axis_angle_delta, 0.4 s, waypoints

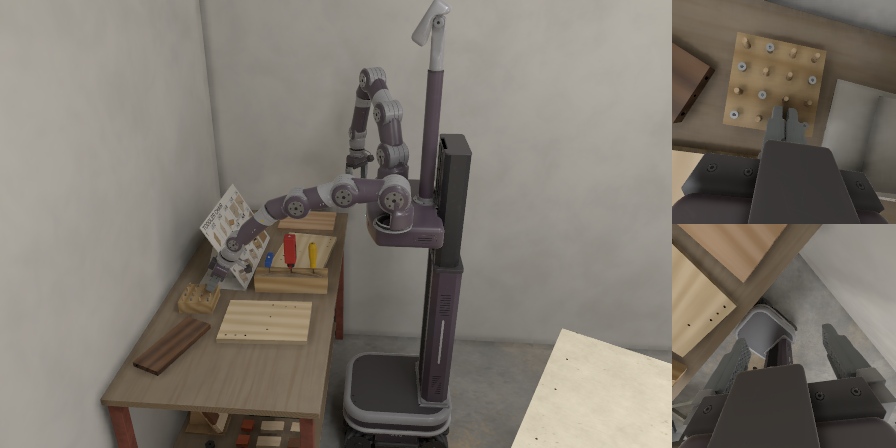R 209 -440 1006, 1 0 -100, -58 -81 0, 94. L 711 179 826, 50 2 -87, 4 -100 0, 6. Base. Camera 122 1761 1908, 7 -89 -45, -100 -8 0

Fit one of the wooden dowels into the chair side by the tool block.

right position: 0.0 -0.1 0.0; rotation: -0.67 0.48 0.57 0.1
left position: -1.1 -1.8 11.5; rotation: 0.02 -0.34 -0.94 1.1; gripper: 0.0
